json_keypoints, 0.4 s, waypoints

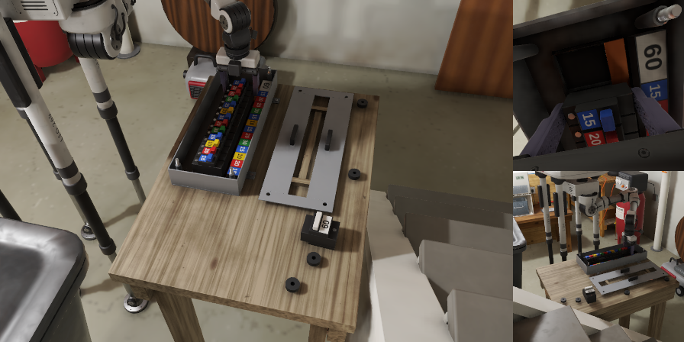R 567 102 49, 0 0 -100, 99 -17 0, 79. Base. Camera 711 -937 856, -7 67 -74, 100 7 -4
{"arm": {"points": [567.0, 102.4, 168.5, 517.9, 110.6, 48.5, 615.9, 93.5, 48.5]}, "base": [0.0, 0.0, 0.000]}

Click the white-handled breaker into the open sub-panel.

{"arm": {"points": [586.0, 61.9, 223.8, 535.4, 70.3, 103.8, 636.3, 52.7, 103.7]}, "base": [-0.1, -0.1, 0.000]}
